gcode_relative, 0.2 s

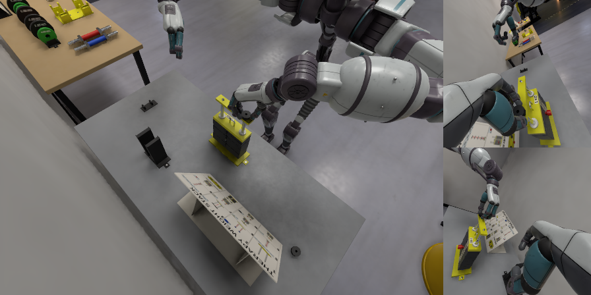R 702 -276 389, 20 23 -95, 60 74 31, 27, tips 24 26 134, 25 91 135, 9 55 93. L 685 51 320, 0 0 -100, -34 94 0, 23, tips 28 -35 153, 34 -81 155, 8 -76 153. Base. Camera 1088 296 881, -38 -33 -87, -70 72 3

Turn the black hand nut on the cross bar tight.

T1 G91 G1 X0.0 Y0.0 Z0.0 A0.0 B0.0 C0.0 S27.0
T2 G91 G1 X0.0 Y0.0 Z0.0 A-0.1 B0.0 C-2.0 S8.1
T2 M100 (thumb) -1.5 -0.4 -0.2
